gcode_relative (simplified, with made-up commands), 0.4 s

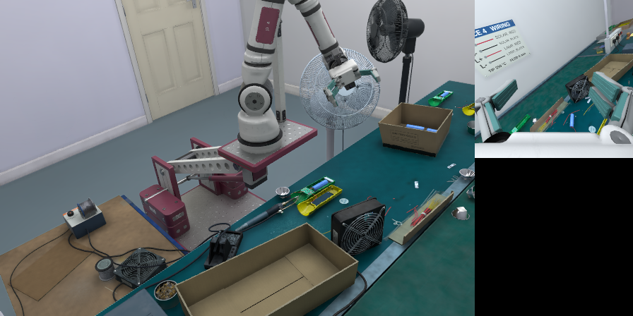R 674 66 331, 76 -65 -7, -62 -68 -39, 120. Camera 1237 -822 754, -68 52 -51, 66 74 -12

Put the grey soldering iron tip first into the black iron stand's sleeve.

G91 G1 X-1.3 Y-6.2 Z-2.5 A-0.3 B1.5 C-1.0 S120.0
